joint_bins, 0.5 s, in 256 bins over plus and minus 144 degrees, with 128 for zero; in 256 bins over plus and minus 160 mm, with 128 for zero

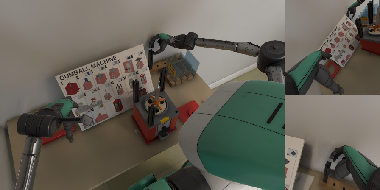R joints 106 50 -112 81 72 -17 63, 712 -201 174, 27 47 -84, 96 -12 25, 31, tips 15 24 124, 24 70 125, 6 70 125, -10 41 66, -22 39 59. L joints 120 91 -85 125 97 -74 11, 431 300 316, 0 0 -100, -91 42 0, 96, tips 15 16 121, 21 -108 123, 4 -110 123, -13 -111 119, -28 -108 100. Torso joints 205. Base. Camera 58 255 925, 48 -29 -83, -50 -86 1

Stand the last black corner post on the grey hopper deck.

125 126 129 126 123 129 132 83 128 128 128 128 128 128 128 128 128 128 128 128 128 128 128 128 128 128 128 128 128 128 255 128 128 128 128 128 128 128 128 128 128 128 128 128 128 128 128 128 128 128
